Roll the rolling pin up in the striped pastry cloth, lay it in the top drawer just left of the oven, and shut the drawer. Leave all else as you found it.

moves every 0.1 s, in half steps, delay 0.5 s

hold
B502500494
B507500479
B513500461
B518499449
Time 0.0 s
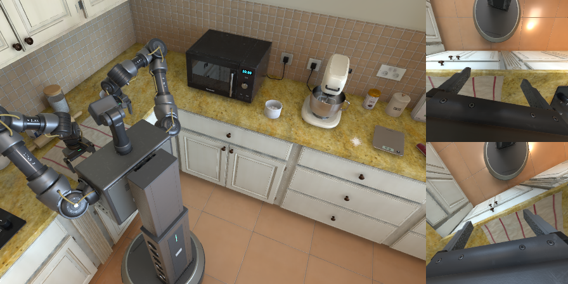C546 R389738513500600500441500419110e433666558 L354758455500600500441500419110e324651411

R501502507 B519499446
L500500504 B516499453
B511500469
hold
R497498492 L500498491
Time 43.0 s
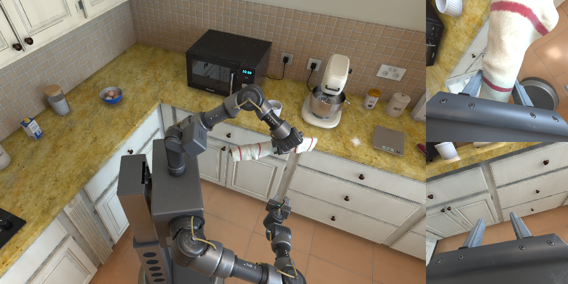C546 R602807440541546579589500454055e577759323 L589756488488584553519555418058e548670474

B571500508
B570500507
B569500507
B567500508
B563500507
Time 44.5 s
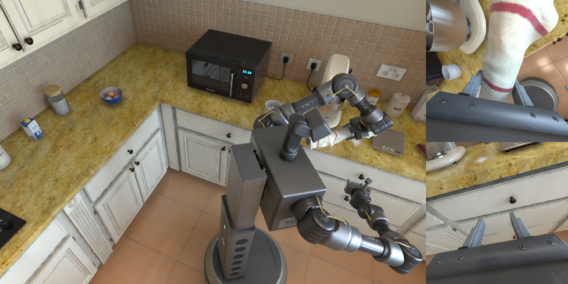C546 R706807469536546581592500460055e688759350 L690757515484584552524555420058e649670499

B508500501
hold
hold
hold
hold
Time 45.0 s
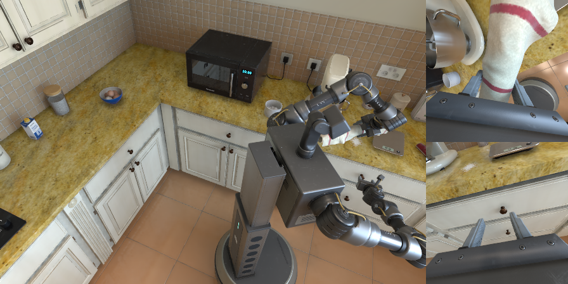C546 R722807474535546582592500461055e706759355 L705757520483584552525555420058e664670503

hold
hold
hold
hold
R501506503 L507496490500506500500
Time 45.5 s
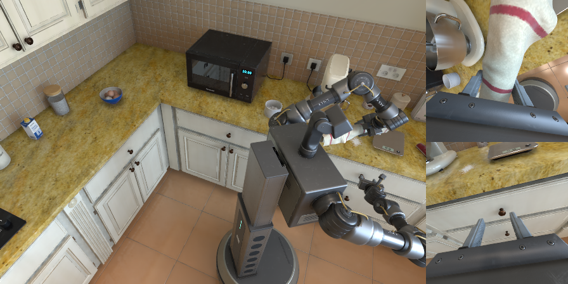C546 R723806475535546582592500461055e708759356 L706756521483584552526555420058e666669504

R503516508 L517496481500512500500
R507528514503500499500 L530496467500520500500
R510536517505500498500 L536494457500526500500
R511540520 L541494450500532500500
R511540520503500497500 L544494449501532498500
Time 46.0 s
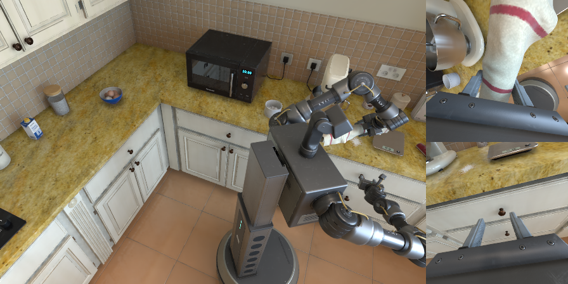C546 R723807475535546582592500461055e708759356 L706757521483584552526555420058e666669504

R511540520503500497500 L544494449501532498500
R511542520504502500500 L544494449500532500500
R513540521504502500500 L544494449500532500500
R511542520503500497500 L544494449500532500500
R511540520503500497500 L544494449500532500500e508514471
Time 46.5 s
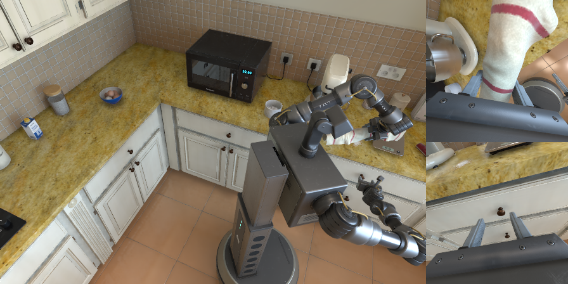C546 R726814478535544583592500461055e706765360 L714756512493584554509554417058e667670496

R510542522504502500500 L544496449500530500500
R513538525504502500500 L540496454500528500500
R515532531 L531494464500524500500e505510485
R518524539501500498500 L517494477501514498500e507510499
R518516547 L507496490501506498500e507508503
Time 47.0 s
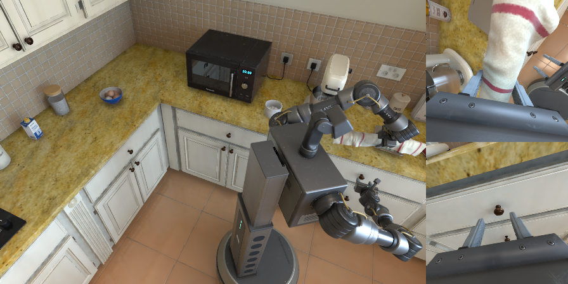C546 R729825484536540584592500461055e702773367 L726756499509584553485554417058e668672487

R517508545 Le504504502
R513504534
R508502521
R505498513
hold
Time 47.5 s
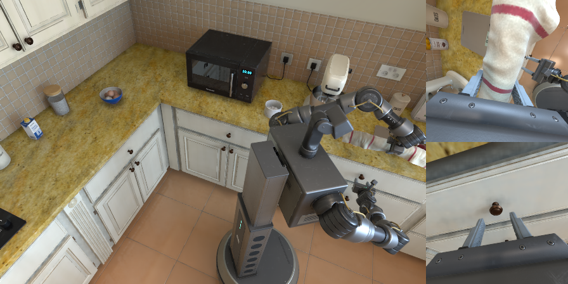C546 R733835492536538585592500461055e697779378 L735755488521584550467554423058e670675482

hold
hold
R500500500500500500460
R498498499500500500460
R498498499500500500460
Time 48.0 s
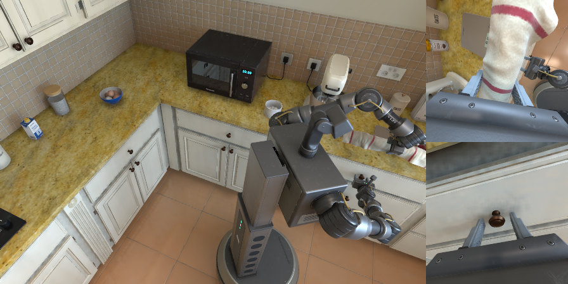C546 R736836500536538585592500461055e695780388 L736755488522584550467554423058e670676483

R501498498501500498460
R498500499501500498490
R498500499500500500490
R498500499500500500490
R496500494
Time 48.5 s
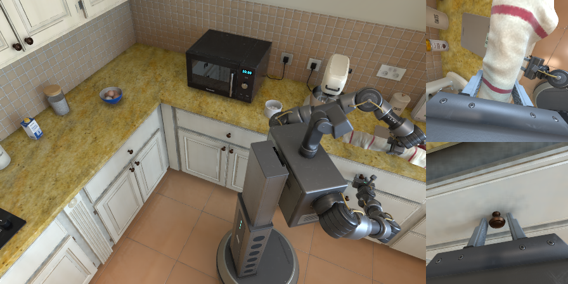C546 R736836500537538585592500460032e695780388 L736755488522584550467554423058e670676483

R491500485
R484500467
R476500446
R465500421
R458500407
R457500405
R460500408e502492407
